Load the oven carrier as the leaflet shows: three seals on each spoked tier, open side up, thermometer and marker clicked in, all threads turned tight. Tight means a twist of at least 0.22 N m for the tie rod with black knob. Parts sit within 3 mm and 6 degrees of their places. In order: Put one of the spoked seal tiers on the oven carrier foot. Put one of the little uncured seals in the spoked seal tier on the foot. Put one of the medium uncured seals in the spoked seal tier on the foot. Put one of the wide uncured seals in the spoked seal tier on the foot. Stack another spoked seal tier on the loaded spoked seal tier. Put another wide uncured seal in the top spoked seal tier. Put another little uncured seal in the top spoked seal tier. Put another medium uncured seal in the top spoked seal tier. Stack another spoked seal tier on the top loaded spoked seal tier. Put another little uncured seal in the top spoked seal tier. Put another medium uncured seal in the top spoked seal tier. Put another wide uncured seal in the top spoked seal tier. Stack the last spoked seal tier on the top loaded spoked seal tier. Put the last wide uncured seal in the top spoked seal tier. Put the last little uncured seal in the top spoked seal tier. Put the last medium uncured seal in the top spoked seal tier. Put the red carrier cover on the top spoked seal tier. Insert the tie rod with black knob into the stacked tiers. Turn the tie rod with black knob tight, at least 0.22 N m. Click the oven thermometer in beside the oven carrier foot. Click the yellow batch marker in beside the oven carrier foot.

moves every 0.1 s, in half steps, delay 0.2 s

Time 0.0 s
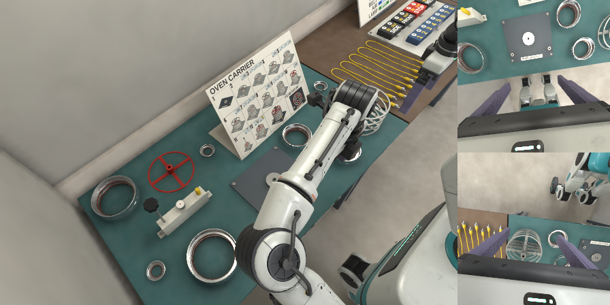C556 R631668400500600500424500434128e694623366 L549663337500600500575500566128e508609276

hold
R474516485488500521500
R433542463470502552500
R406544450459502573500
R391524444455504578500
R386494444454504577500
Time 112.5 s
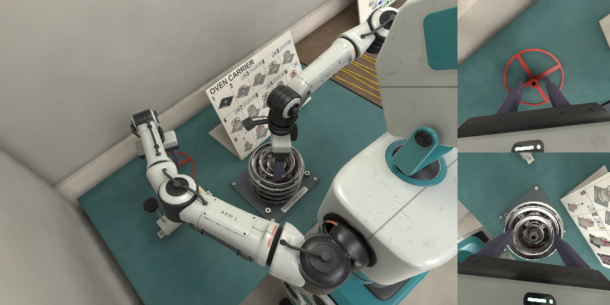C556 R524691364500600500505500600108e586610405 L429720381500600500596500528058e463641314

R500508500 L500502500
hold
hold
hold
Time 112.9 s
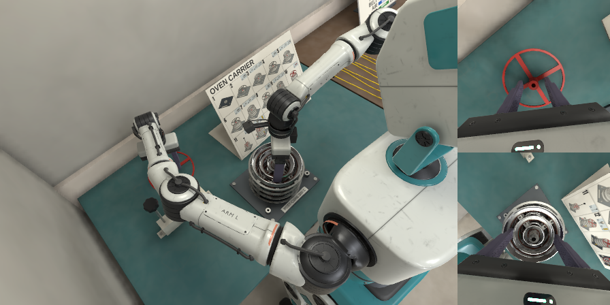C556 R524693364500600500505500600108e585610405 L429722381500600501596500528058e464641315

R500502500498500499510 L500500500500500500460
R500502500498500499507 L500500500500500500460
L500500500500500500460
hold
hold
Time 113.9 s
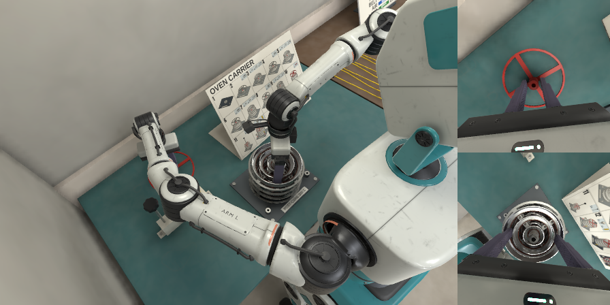C556 R524693364500600500505500600115e585610405 L429722381500600501596500528026e464641315

R500486500 L503486499
R500464500 L508464498
R509442505 L525440495
R519428515502500501500 L548428491
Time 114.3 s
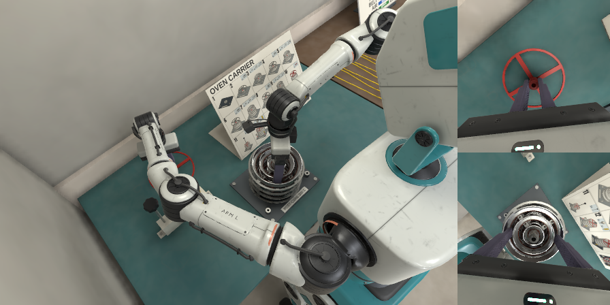C556 R524692364500600500505500600115e585610405 L429721381500600500596500528024e463641314

R537432529 L566426490500498500500
R555448545 L577430487
R568464556 L583436485499498497500
R573472559 L585438484e496462473
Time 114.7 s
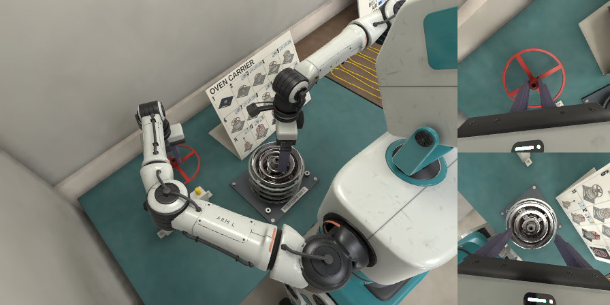C556 R528679367500600500505500600115e592604406 L439707379499600501596501529024e460633306

R575474560 L588440483
R573474559 L590444484498498499500
R573476559e588500517 L592448485
R573476559 L594448484499498497500
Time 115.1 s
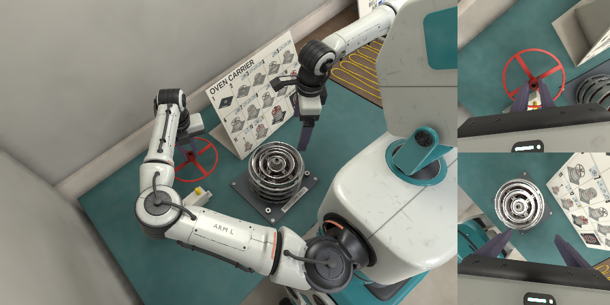C556 R543671380499600500505500600115e611603414 L457694376499600501596500529023e459625300

R570476555 L595452483
R563478552 L595456483
R553482544 L597460484e513468514
R543486534 L599464485499498497500e517468520
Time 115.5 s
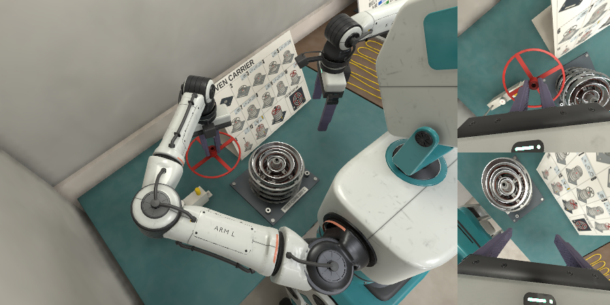C556 R559666393499600500505500600115e631604417 L477683372499600501595501531023e459619298

R527492521 L602470484e519470524
R511496508 L602476482498498499500
R501498503 L602480484
L600488483
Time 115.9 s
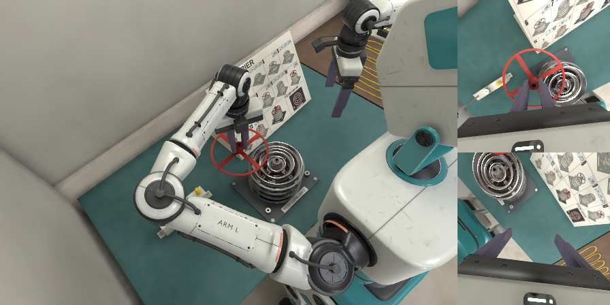C556 R569663400500600500505500600115e641606418 L498675369499600501595500532023e463613302

L588504483
L565526489
L537538495499498497500
L515540497e500510509
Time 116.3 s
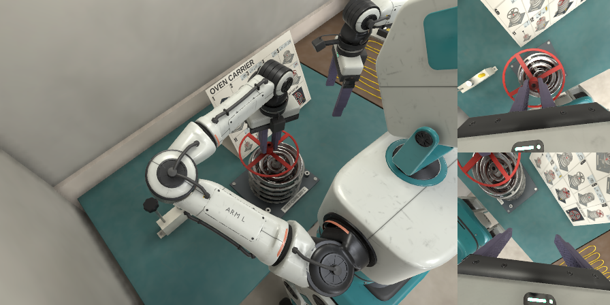C556 R569663401500600500505500600115e641606417 L519673365499600500595501532023e468608310

L503530499501500498500
L500512500
hold
hold
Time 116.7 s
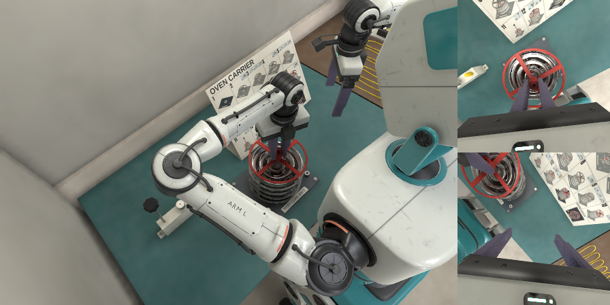C556 R569663401500600500505500600115e641606418 L524681364500600500594500533023e469610313

hold
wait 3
L499504502
L497508501
L498512499
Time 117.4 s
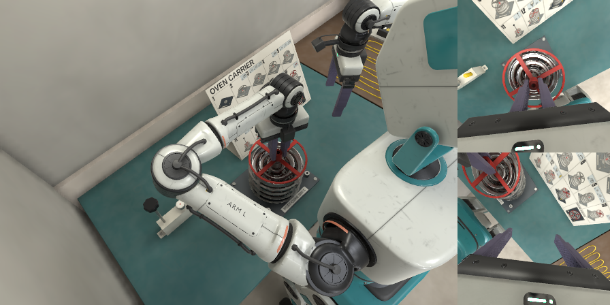C556 R569663401500600500505500600115e641606417 L524681364500600501594500533023e469610313

L500514500
L500514500
L500510500
hold
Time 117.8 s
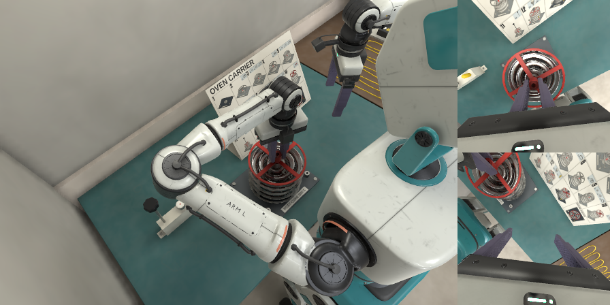C556 R569663401500600500505500600115e641606417 L524684364500600500594500533023e468611313

hold
L500502500499502502540
L500502500499502502540
L500502500500500500540
L500502500500500500540
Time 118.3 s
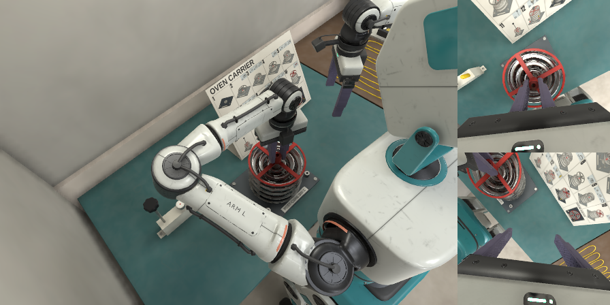C556 R569663401500600500505500600115e641606417 L524685364500600500595500533023e468612314

L500500500500500500519
hold
L500494500
L500472500
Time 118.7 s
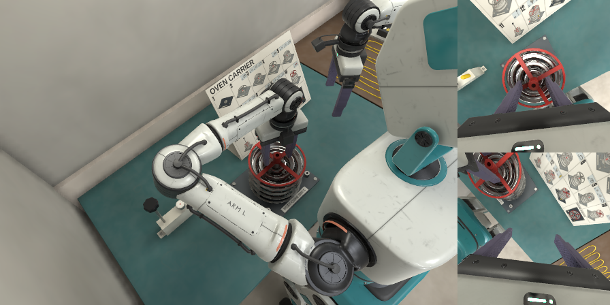C556 R569663401500600500505500600115e641606417 L524685364499600500595501532063e469612314

L495448497500498500500
L471440487500490500500
L441444475500480500500
L418456468501474498500e470492421
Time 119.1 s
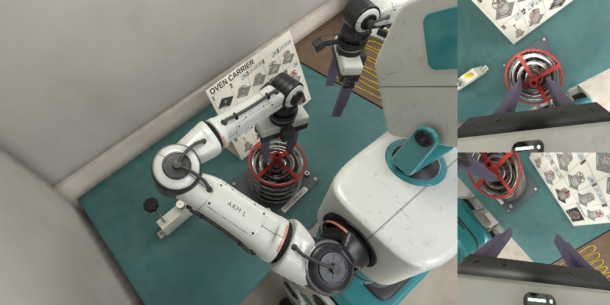C556 R569663401500600500505500600115e641606417 L524679364499600500594500533066e469609313

L407470462500472500500
L404482458497470501500
L403486460497468501500
L403486460500468500500
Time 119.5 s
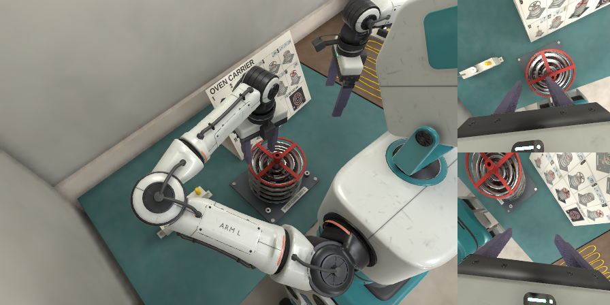C556 R569663401500600500505500600115e641606418 L507669357500600501587499549066e463608296

L403488460500468500500e489516426
L402488459499466502500
L401486461499466502500
L403486460499466502500
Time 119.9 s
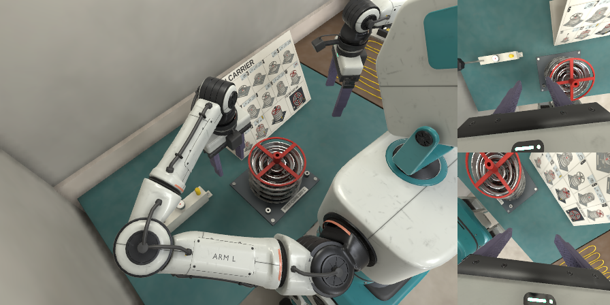C556 R569663401500600500505500600115e641606418 L486666348501600501573499569066e459613279

L403486460499468502500
L403486460499468502500
L403488462499468502500e503508470
L403492462499470502500e503504477
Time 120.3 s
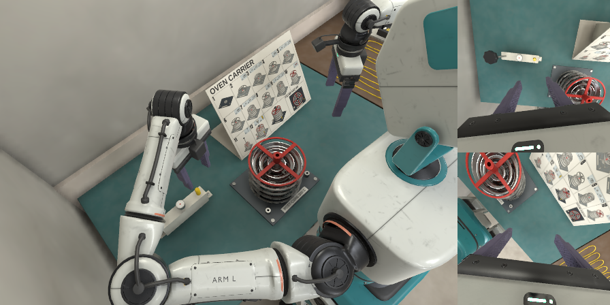C556 R569663401500600500505500600115e641606418 L465663339501600501553499585066e458617267

L405498461499472502500
L414508466499476502500
L429520471499480502500
L457530484
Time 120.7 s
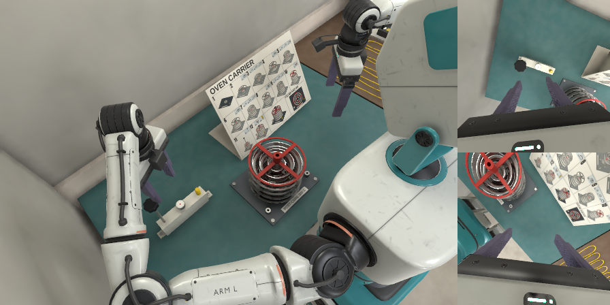C556 R569663401500600500505500600115e641606418 L444661331501600501532499595066e458620261

L480532494499496502500
L494522499
hold
hold
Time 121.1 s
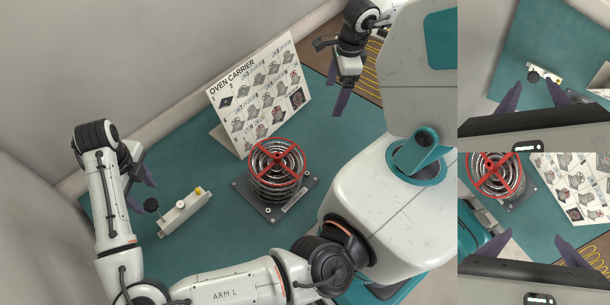C556 R569663401500600500505500600115e641606417 L434667326501600500523500597066e458623259

hold
L500520500
L500542500499500502500
L500552500
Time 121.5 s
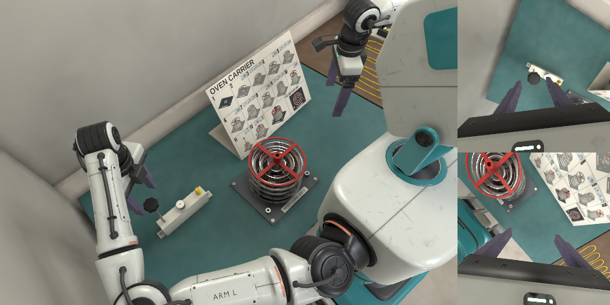C556 R569663401500600500505500600115e641606417 L434668326500600500523500597066e458623259

L500550500
L500540500
L500528500
L499514502
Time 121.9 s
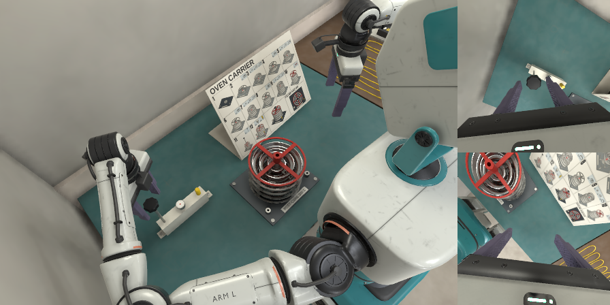C556 R569663401500600500505500600115e641606417 L434678326500600500523501597066e458626257

L500506500
hold
hold
L500498500500500500460
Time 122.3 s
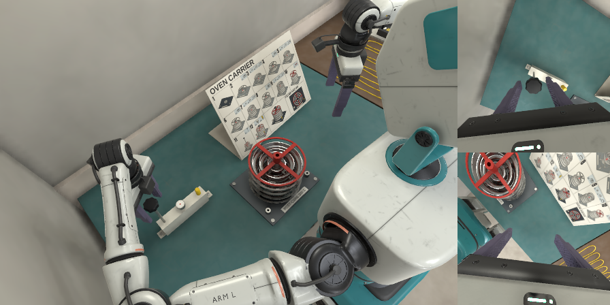C556 R569663401500600500505500600115e641606417 L434682326499600500523500597066e458628257

L500498500500500500460
L500500500500500500460
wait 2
L500500500500500500460
L500500500500500500490
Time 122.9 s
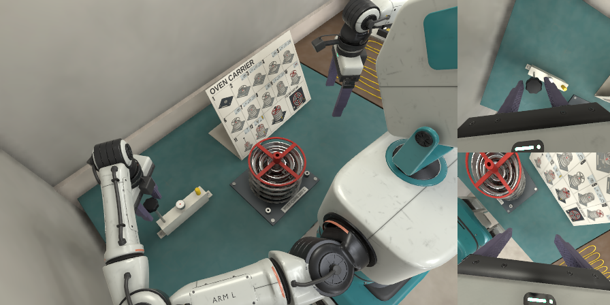C556 R569663401500600500505500600115e641606417 L434682326499600500523500597045e458628257

L500500500500500500490
L500496500500500500490
L502474501e502486501
L502448501
L502422501
L504408505
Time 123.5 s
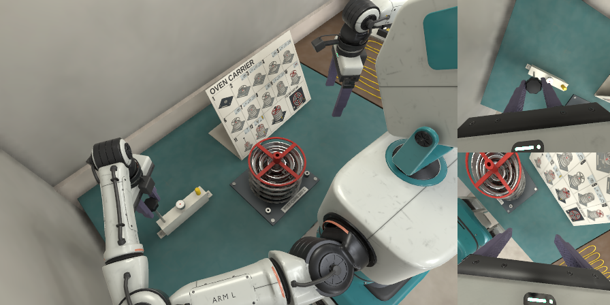C556 R568663401500600500505500600115e641606418 L434680326500600500523500597039e458627257

L524414524501504503500
L547430543503508506500
L567448554502508513500e505464530
L576462556503508515500e506464528
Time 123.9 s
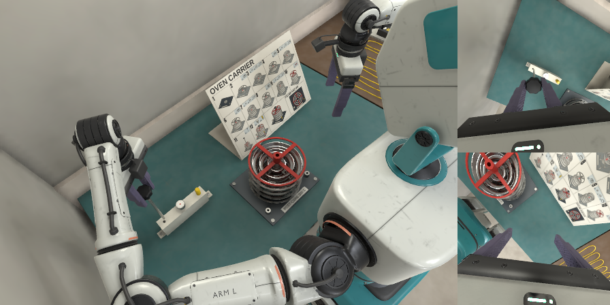C556 R569663401500600500505500600115e641606418 L436662329499600500524500597039e458621261

L582470555507510517500e506468528
L584476551508510518500e506470531
L586478548508510520500e509468534
L587480546507510517500e512462541
